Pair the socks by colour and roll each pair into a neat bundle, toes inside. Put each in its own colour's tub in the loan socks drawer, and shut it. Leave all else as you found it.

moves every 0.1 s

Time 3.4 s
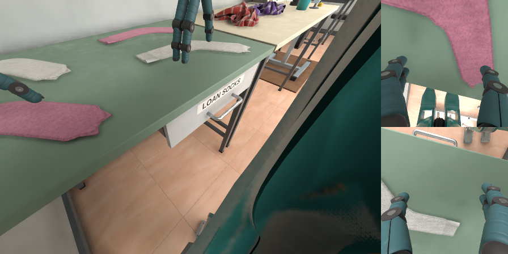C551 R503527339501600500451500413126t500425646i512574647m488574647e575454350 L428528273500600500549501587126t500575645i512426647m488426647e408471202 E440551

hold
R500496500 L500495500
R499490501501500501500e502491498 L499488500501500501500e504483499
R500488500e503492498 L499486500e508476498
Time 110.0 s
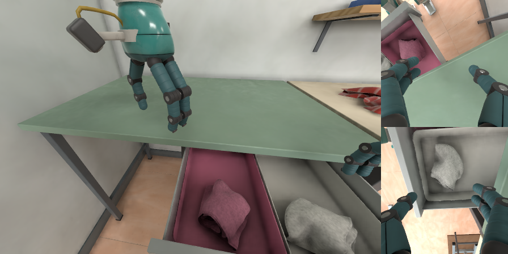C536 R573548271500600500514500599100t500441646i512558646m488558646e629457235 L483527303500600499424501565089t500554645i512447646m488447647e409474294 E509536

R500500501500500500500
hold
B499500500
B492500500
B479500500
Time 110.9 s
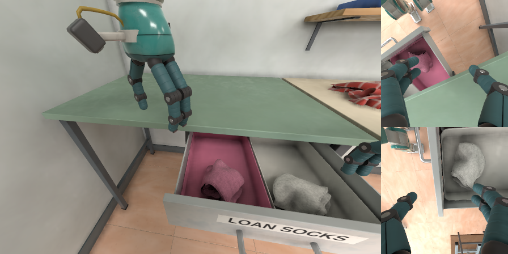C536 R573548271500600500514500599100t500441646i512558646m488558646e629457235 L483528303500600500424500565089t500554645i512447646m488447647e409474294 E509536

B445500500
B451500500
B462499500
B476499500
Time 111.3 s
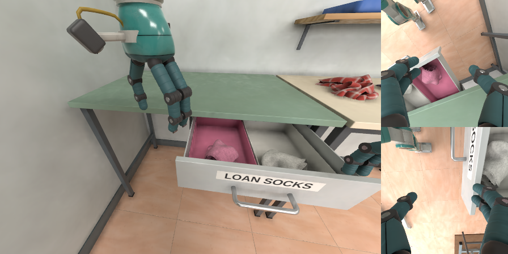C535 R573548271500600500514500599100t500441646i512558646m488558646e629457234 L483527303500600500424500565089t500554645i512447646m488447647e409475293 E509536

hold
hold
hold
hold
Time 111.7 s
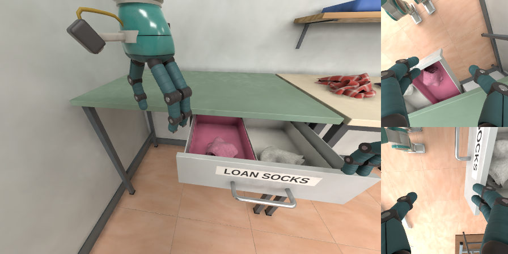C536 R573548271500600500514500599100t500441646i512558646m488558646e629457234 L483528303500600500424500565089t500554645i512447646m488447647e409474294 E509536

hold
hold
hold
hold
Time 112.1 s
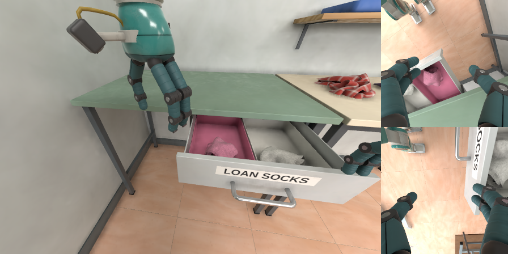C536 R573548271500600500514500599100t500441646i512558646m488558646e629457235 L483528303500600500424500565089t500554645i512447646m488447647e409474294 E509536

R499509496502500500500
R499520491504500500500
R499532492506500499500
R500540497508500498500
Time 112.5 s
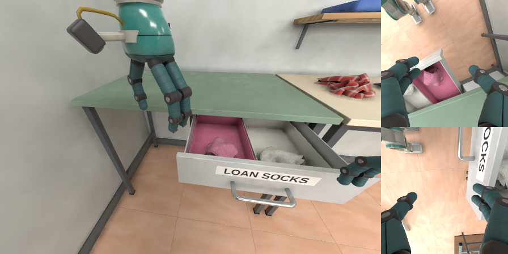C536 R572556269501600505514495599100t500441646i512558646m488558646e630462235 L483528303500600500424500565089t500554645i512447646m488447647e409474294 E509536

R500544499509500498500
R500543501510500499500
R501536505510500499500
R502528510510500499500
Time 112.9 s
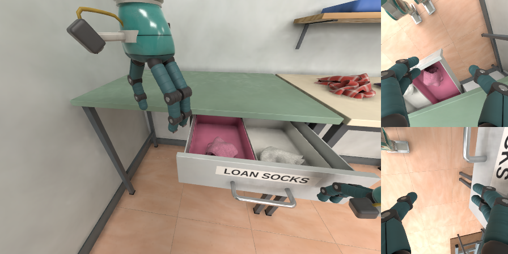C536 R572573269503598517514483597100t500441646i512558646m488558646e629476235 L483528303500600500424500565089t500554645i512447646m488447647e409474294 E509536

R503520515510500498500
R503514518509500498500
R503511523507500499500
R504508529506500500500e494505510
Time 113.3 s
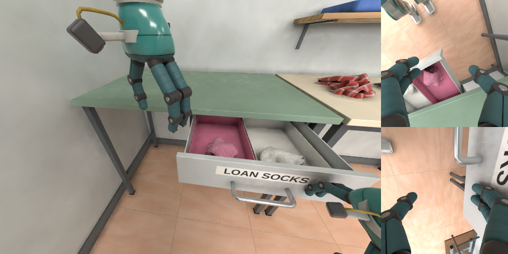C536 R573582277505595531514469594097t500441646i512555647m488555647e627483236 L483528303500600500424500565089t500554645i512447646m488447647e409474294 E509536

R507504541
R508503548502500499500i500505500m500505500
R508502550i500506499
R508501549500500500500i500507499m500507499
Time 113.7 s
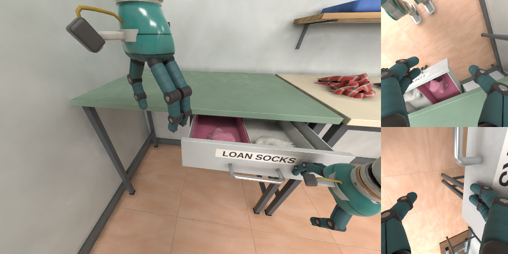C536 R576583294506593536513463592096t500440646i512553647m488554647e624483242 L483527303500600500424500565089t500554645i512447646m488447647e409474294 E509536

R508500550i500508499
R508500550501500500500i500509499m500509499
R508500550i500510498m500510498
R508500548501501500500i500511498m500510498
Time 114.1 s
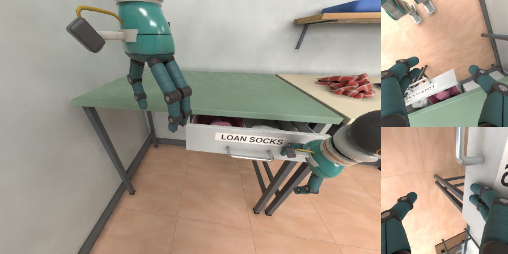C536 R579584313505592538513462592096t500440646i512554647m488554647e618484251 L483527303500600500424500565089t500554645i512447646m488447647e409474295 E509536

R506500541i500511498m500511498
R505499532i500511498
R505498527m500510498e487497514
R504498524i500510498
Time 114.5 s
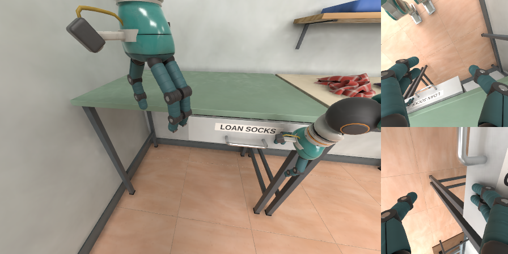C536 R581585326506592538513461591099t500441646i512556647m488557647e612484257 L483527303500600500424500565089t500554645i512447646m488447647e409474294 E509536

R504498521i500511498m500510498
R503498517
R503497512m500510498
Ri500511498
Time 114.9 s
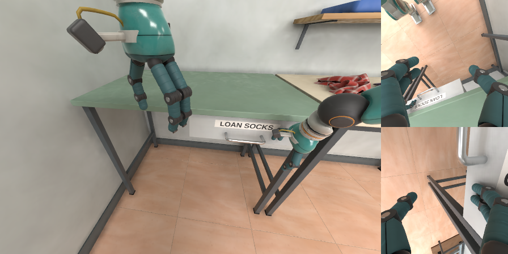C536 R581585331506592538513461591099t500441646i512556647m488557647e609485259 L483528303500600500424500565089t500554645i512447646m488447647e409475294 E509536

Ri500512498m500511498
hold
Ri500513498m500512498
R502498508m500513498
R502498509i500514497
Ri500515497m500514497
Ri500516497m500515497
Ri500517496m500516497
hold
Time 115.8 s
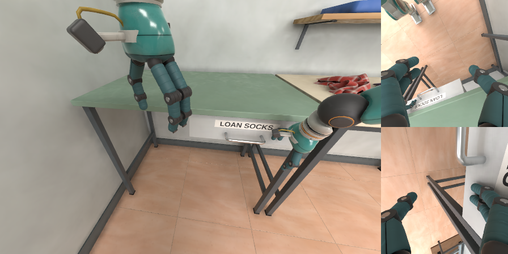C535 R581585332506592539513461591097t500440646i512555647m488555647e609485260 L483527303500600500424500565089t500554645i512447646m488447647e409475295 E509536

Ri500518496m500517496
R501494502498500500500i500519496
R500489490496500501500m500518496
R497484481496500501500i500516495
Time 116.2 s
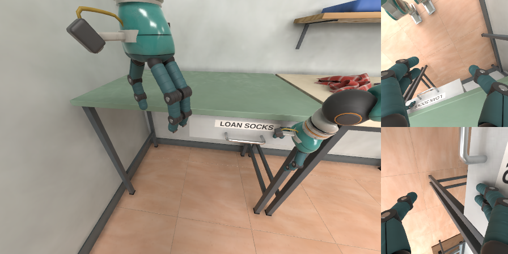C536 R581582328505593536513463592110t500440646i512568645m488568645e611483258 L483527303500600500424500565089t500554645i512447646m488447647e409474294 E509536

R496484475495500501500
R496486472495500501500i500494501m500493502
R496486472495501501500i500487503m500487503
R497490479i500486504m500487503
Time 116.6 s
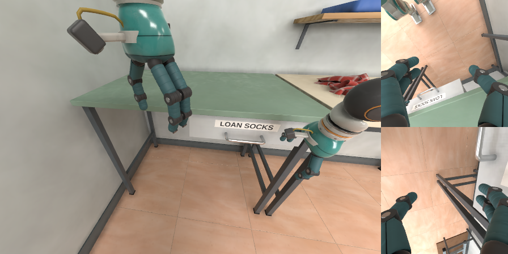C536 R579576316505595530514470594106t500441646i512565645m488564646e616477254 L483528303500600500424500565089t500554645i512447646m488447647e409475294 E509536

hold
R499499499
Rm500498500
hold
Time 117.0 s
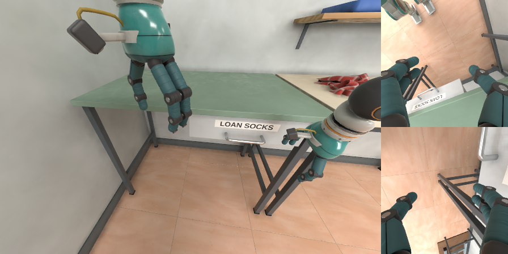C536 R579576315504595530514470594101t500441646i512559647m488559647e617476253 L483528303500600500424500565089t500554645i512447646m488447647e409474294 E509536

hold
hold
R500499500
hold
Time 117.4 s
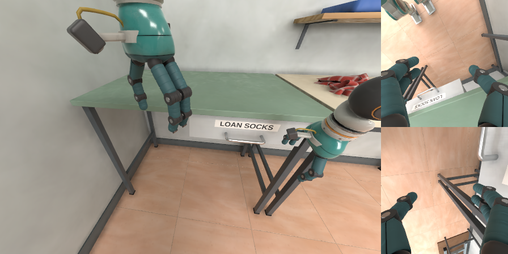C536 R579575315504595530514470594100t500441646i512558647m488558647e617476253 L483528303500600500424500565089t500554645i512447646m488447647e409474294 E509536

hold
hold
hold
hold
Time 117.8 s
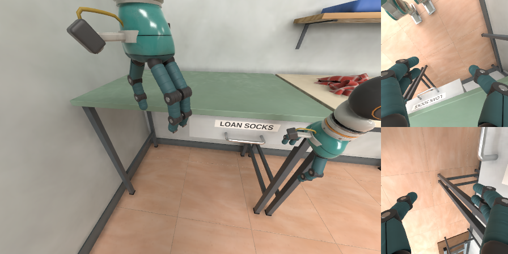C536 R579575315504595530514470594100t500441646i512558647m488558647e617476253 L483528303500600500424500565089t500554645i512447646m488447647e409474294 E509536

done
